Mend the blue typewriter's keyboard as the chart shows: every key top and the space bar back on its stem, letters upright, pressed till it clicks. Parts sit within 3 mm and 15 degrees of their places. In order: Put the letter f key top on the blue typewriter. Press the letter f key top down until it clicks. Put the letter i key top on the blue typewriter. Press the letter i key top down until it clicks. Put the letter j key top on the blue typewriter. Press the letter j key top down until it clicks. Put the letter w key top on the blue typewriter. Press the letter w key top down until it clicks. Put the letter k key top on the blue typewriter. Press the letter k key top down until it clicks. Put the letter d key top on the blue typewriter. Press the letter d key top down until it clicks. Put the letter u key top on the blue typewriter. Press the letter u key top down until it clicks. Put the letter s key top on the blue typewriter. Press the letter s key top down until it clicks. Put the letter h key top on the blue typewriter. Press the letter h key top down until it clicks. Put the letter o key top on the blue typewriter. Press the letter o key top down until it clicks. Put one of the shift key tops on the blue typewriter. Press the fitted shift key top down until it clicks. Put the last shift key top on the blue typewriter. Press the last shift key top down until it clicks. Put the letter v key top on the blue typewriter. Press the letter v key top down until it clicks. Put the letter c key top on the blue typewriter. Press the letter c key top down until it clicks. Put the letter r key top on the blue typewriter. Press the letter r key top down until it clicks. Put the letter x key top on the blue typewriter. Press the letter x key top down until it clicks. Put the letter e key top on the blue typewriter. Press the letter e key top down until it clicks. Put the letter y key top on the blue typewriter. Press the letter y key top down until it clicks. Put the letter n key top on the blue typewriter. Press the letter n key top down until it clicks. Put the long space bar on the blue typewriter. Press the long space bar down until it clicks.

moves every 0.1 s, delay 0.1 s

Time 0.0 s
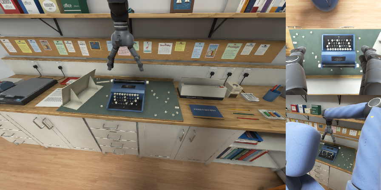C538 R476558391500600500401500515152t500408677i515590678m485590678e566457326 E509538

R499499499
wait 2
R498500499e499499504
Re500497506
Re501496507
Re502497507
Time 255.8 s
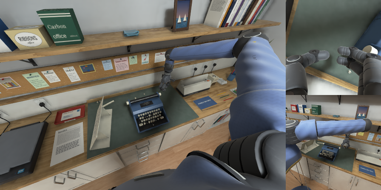C545 R552675449500600499434500425019t500478658i515519659m485520660e624545377 E480545

R458501511501494500500
R461509507501494500500
R463515505501495500500
R463514505501495500500
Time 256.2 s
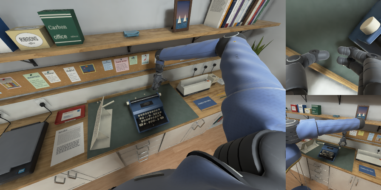C545 R533680454501600500442500419019t500478658i515519659m485520660e605549387 E480545

R462514504501494500500
R460515503500494501500e463511513
R459516502500494501500
R461516502501494500500
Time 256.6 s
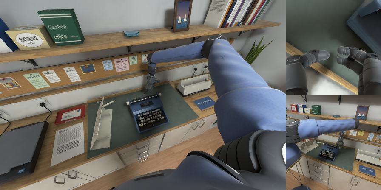C545 R517687456500600499449499414019t500478658i515519659m485520660e590553392 E480545

R467515500501495500500
R477512500501497500500
R488508500
R495503499
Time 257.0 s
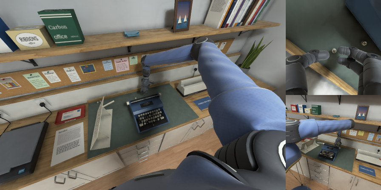C545 R507693456501600500453500412019t500478658i515519659m485520660e582556394 E480545

hold
hold
hold
R498508498500497500500
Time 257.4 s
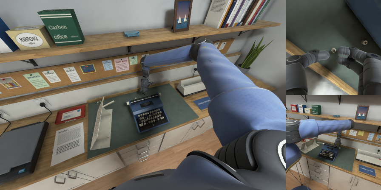C545 R506694457500600500453500412019t500478658i515519659m485520660e580557394 E480545

R498518498500495500500
R498522498
R499518498
R500513498
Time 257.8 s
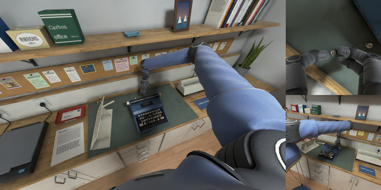C545 R506702456500600500457500410019t500478658i515519659m485520660e578562394 E480545

R500507498
hold
hold
hold
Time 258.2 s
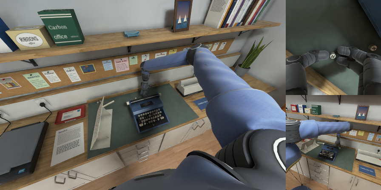C545 R506704456500600500457500410019t500478658i515519659m485520660e578563394 E480545

hold
R500499499t500505500i500496500m500495500
hold
Ri500496500m500495500
Rt500503500i500496500m500496500
Rt500499500i500499500m500499500
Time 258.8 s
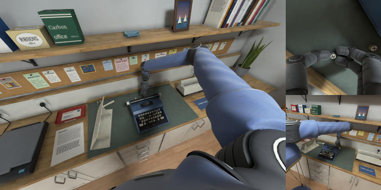C545 R506704456500600500457500410011t500482658i515516660m485516660e578564394 E480545

R499498499t500501499i500498500m500498499
Rt500499500i500500501m500499500
Rt500502499i500499499m500498499
Rt500502499i500498499
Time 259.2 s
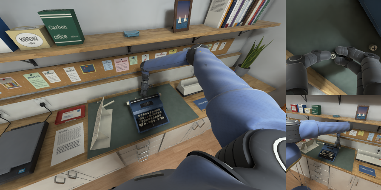C545 R506704456500600500457500410009t500483658i515514660m485514660e578564394 E480545

Rt500503499m500497499
R500496498
R500493498
R499488499i500499500
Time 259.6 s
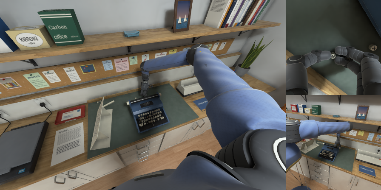C545 R506704456500600500457500410007t500484658i515512659m485514660e578563394 E480545

R499483499m500496498
R499480499
R500481499
R499486499
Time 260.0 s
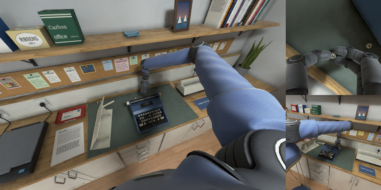C545 R506698456500600500457500410007t500484658i515512659m485514660e580559394 E480545

hold
hold
hold
R500498498
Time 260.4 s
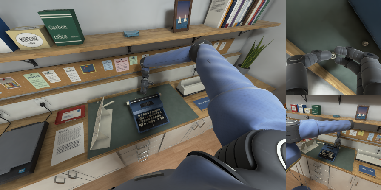C545 R506695456500600500457500410007t500484658i515512659m485514660e580559394 E480545

R502497498
R513491498500501500500e508496499
R526484497500502500500e521491495
R537478496500503500500
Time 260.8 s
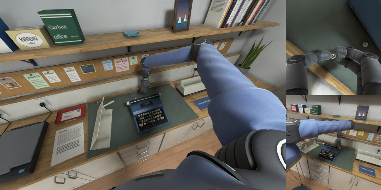C545 R510693456500600500456500410007t500484658i515512659m485514660e585556393 E480545

R543475494500504500500
R543475494500504500500
R540477494500503500500
R537479495499503500500e528488489
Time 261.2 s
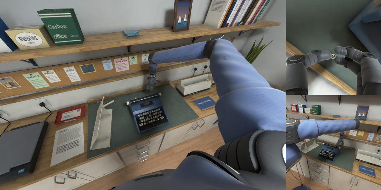C545 R526684454500600501452500412007t500484658i515512659m485514660e602550388 E480545

R536480495499503500500
R536486493500503499500
R540493492500503499500
R546496491500504500500
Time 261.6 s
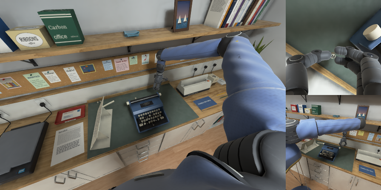C545 R540678453500600501448500414007t500484658i515512659m485514660e612547384 E480545

R552498489500504500500
R557498485500505500500e538500477
R559498482499505499500
R558498477500505499500
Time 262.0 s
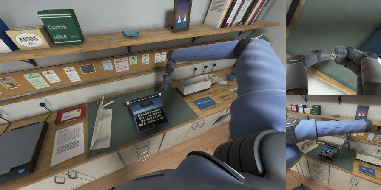C545 R561678449500600500443500418007t500484658i515512659m485514660e628547374 E480545

R556499471500505500500
R547498462500505500500
R534498454499505500500e539505464
R509499448499505499500e528503472
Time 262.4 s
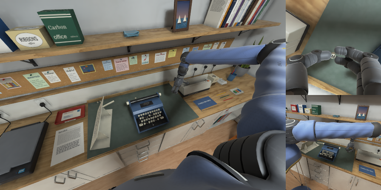C545 R586677435500600501437500423007t500484658i515512659m485514660e651548355 E480545

R486499445499505499500e517503482
R467499448499505499500e506503494
R456498453499505500500e497501504
R449500456499505500500e489501513
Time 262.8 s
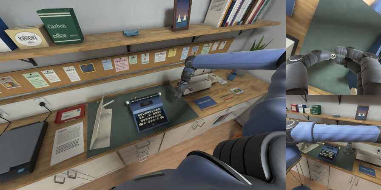C545 R579677414500600501431501428007t500484658i515512659m485514660e656548352 E480545

R448500460499505500500e483500518
R445500462499505500500e478500523
R444500464499505500500
R442498467500506501500
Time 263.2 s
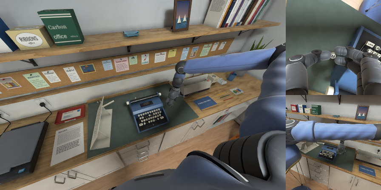C545 R561678399501600500427501432007t500484658i515512659m485514660e650548358 E480545

R442500467500505501500e464499530
R443499469499505501500e459498532
R443498470499505500500e455500532
R442499471499505500500e452502531
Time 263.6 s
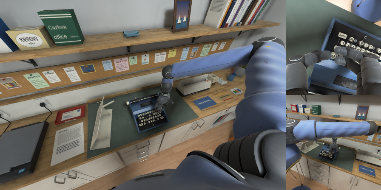C545 R534680384501600500421501439007t500484658i515512659m485514660e628550375 E480545

R446502472500505500500e453506528
R454505477500504501500e458507523
R466512483500503501500
R481519489
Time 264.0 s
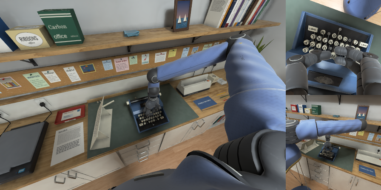C545 R516680375501600501417501444007t500484658i515512659m485514660e612550384 E480545

R493517495
R498509499
R500503499
hold
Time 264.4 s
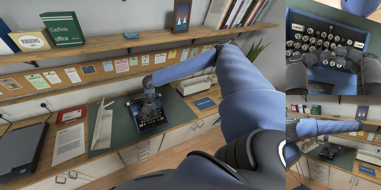C545 R511689372500600500416500445007t500484658i515512659m485514660e606557387 E480545

hold
R499499499
R499500499
R499501499
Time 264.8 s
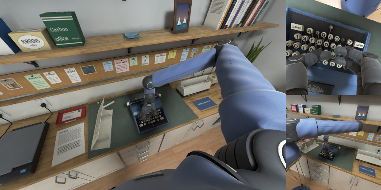C545 R511689372500600500416500445007t500484658i515512659m485514660e606557387 E480545

R499502499
hold
hold
hold
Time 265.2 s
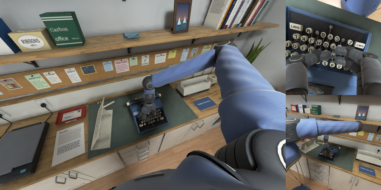C545 R511690372500600500417500445007t500484658i515512659m485514660e606558387 E480545

Rt500501500m500497499
Rt500499500m500499500
Rt500498500i500502500m500502500
Rt500497500i500503500m500504500
Rt500495500i500507500m500507500
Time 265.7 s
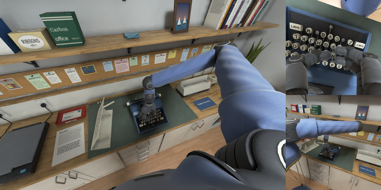C545 R511690372500600500417500445008t500483658i515512659m485514660e606558387 E480545

Rt500497500i500506501m500505500
Rt500498500i500505501
Ri500503501
hold
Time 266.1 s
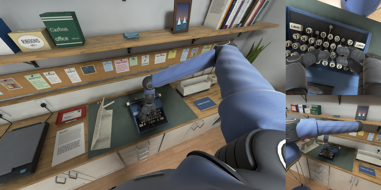C545 R511690372500600500416500445018t500479658i515519660m485520661e606558387 E480545

hold
R503496500501500497500
R509492501504500493500
R511491501506500491500
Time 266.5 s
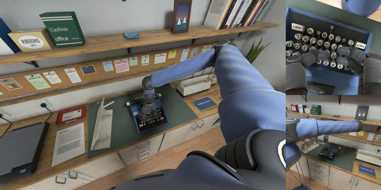C545 R513688373504600503417505445019t500478658i515520660m485520661e603556388 E480545

R510495501505500492500
R507501501503500495500
R503507500
R501509498
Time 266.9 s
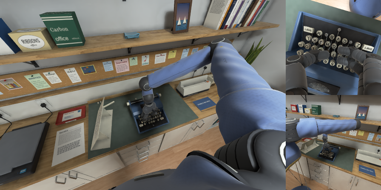C545 R516689374511599507417514446019t500478658i515520660m485520660e599556389 E480545

R500507498
R500505499
hold
hold
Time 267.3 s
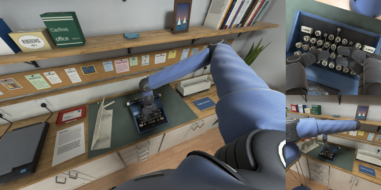C545 R516690374511599508417513445018t500478658i515520660m485518657e599557390 E480545

Rm500503504
Rm500504505
R501500499
R501494499m500504506
R501488499499500501500m500504505
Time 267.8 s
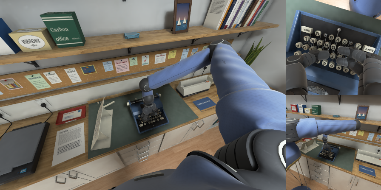C545 R516690374511599508417513445019t500478658i515520660m485519659e600556389 E480545

R500484499496500506500
R506483504494498509500m500499499e545492481
R516485513495495508500m500498497
R525487523498491505500
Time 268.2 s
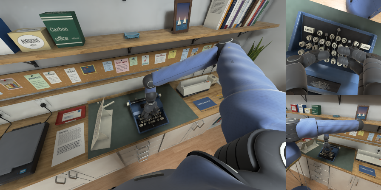C545 R517685374504600503417505444020t500478658i515520660m485522663e610554385 E480545

R529490528500489503500
R531491532502487502500
R531491533502486501500e534493478
R531491532502486501500e530493479
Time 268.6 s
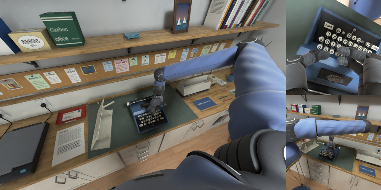C545 R530680388498600502428500430019t500478658i515520660m485520660e630550374 E480545

R531493533502486502500e529497479
R530494535502485502500
R529498536502484502500
R527500536502483502500
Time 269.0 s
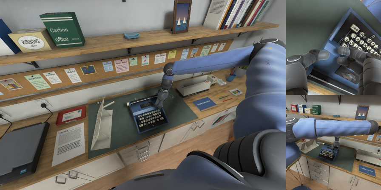C545 R542679403495600503445499416019t500478658i515520660m485520660e640550366 E480545

R526500538502482502500
R523502539502481502500e505499496
R520504540502480502500
R516504542502479502500
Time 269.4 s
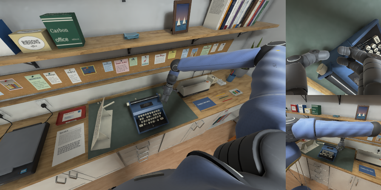C545 R552681417491600502466499406019t500478658i515520660m485520660e643551364 E480545

R511507543502477502500
R503505544502476502500
R494505544501474502500e467498525
R484505542501473502500e458497529
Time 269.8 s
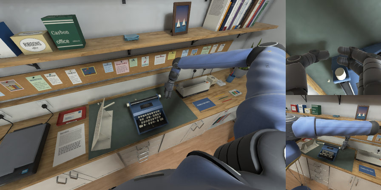C545 R556686438487599499503499400019t500478658i515520660m485520660e634552371 E480545

R474504538501472502500
R467504530501470501500
R462504523501466500500e444505530
R459506512501464500500e447510526
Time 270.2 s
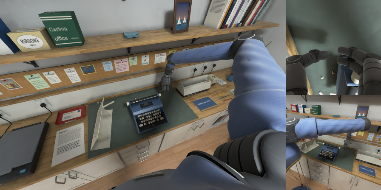C545 R545685453486599493544500410019t500478658i515520660m485520660e613548383 E480545

R460506501501463500500
R461504492501462500500
R461506484501462500500e459506515
R461506480500463500500e463508513
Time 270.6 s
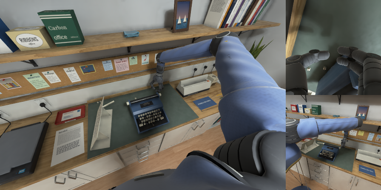C545 R529687453492599487584500447019t500478658i515520660m485520660e596548390 E480545

R462507476500463500500e463505511
R461508473500463500500e467509509
R461504472501464500500e468506508
R463506471500467500500
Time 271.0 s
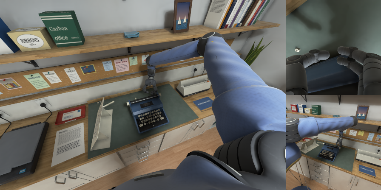C545 R514690443500599484600500498019t500478658i515520660m485520660e583549393 E480545

R464504472500470500500
R471509475500475500500
R479506483500483500500
R489505490500490500500
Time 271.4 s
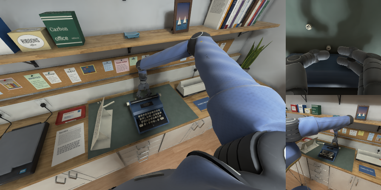C545 R501695433506599486593500538019t500478658i515520660m485520660e572549396 E480545

hold
R499499498
hold
hold
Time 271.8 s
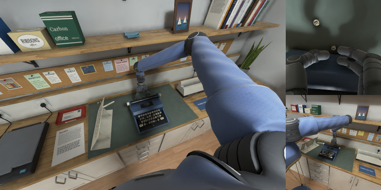C545 R499696431507599486590500543019t500478658i515520660m485520660e570549396 E480545

R499508500500505500500
R500518501500509500500
R501522500500507500500
R500518500
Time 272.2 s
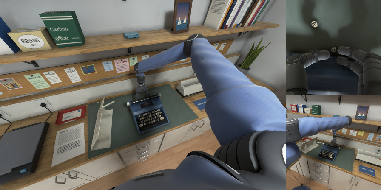C545 R499701432506599485593500536019t500478658i515520660m485520660e570555396 E480545

R499512498
R499507498
hold
R500500499
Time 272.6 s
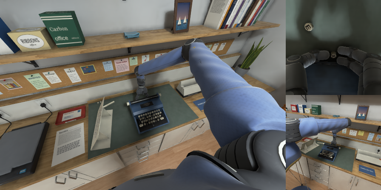C545 R499706432506599485594500535019t500478658i515520660m485520660e569557396 E480545

hold
hold
R500498499t500504500i500496500m500496500
Rt500505500i500495500m500495500
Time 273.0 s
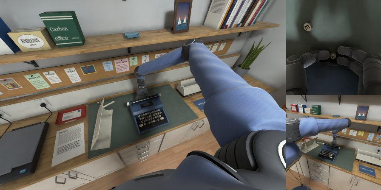C545 R499707432506599485594500535018t500479658i515519660m485520660e569557396 E480545

Rm500495500
Rt500504500i500496500m500496500
Rt500500499i500499500m500499500
Rt500501499i500498499m500498499
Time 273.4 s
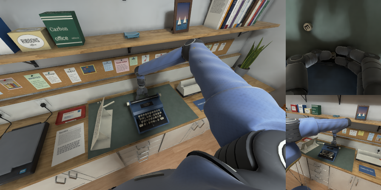C545 R499707432506599485594500535008t500484659i515514660m485515660e569557396 E480545

Rt500499500i500499500m500499500
R500495499t500502499i500498499m500498499
R500491499
R499485498m500497499
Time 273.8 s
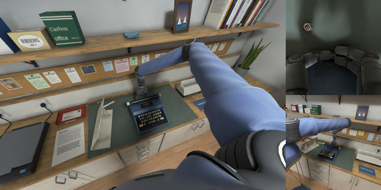C545 R499705432506599486594500535008t500484658i515513659m485515660e570556396 E480545

R499481498i500499500
R499481498
R499483499t500502499
R499490499i500499500
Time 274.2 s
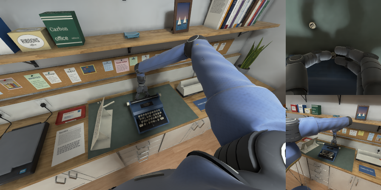C545 R499698432505599486594500535007t500484658i515512659m485515660e572552396 E480545

hold
Rt500503499
R500498499
hold
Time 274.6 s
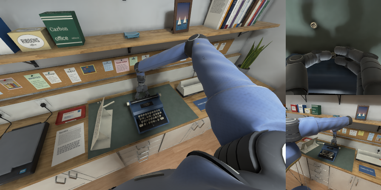C545 R499698432506599485594500535006t500484658i515511659m485515661e572552395 E480545

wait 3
Rt500502499m500496498
hold
hold
R498502513
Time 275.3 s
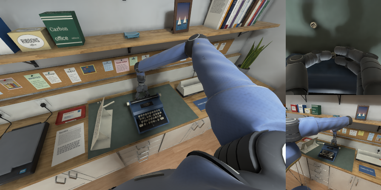C545 R499698432506599485594500535006t500484658i515511659m485515661e572552395 E480545

R496507528
R495511538
R495513537t500502500
R497514526
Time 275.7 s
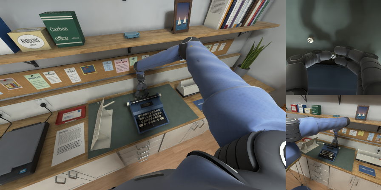C545 R498702446506599485594500535006t500484658i515511659m485515661e561557396 E480545

R499514512
R500507504t500501499
Ri500501501m500497499
hold
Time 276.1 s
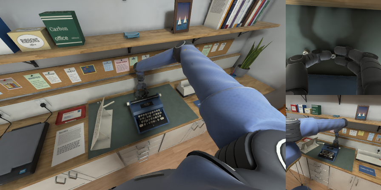C545 R497706450506599485594500535007t500484659i515511659m485514660e558560396 E480545

R499499498m500498499
hold
hold
Rt500501500
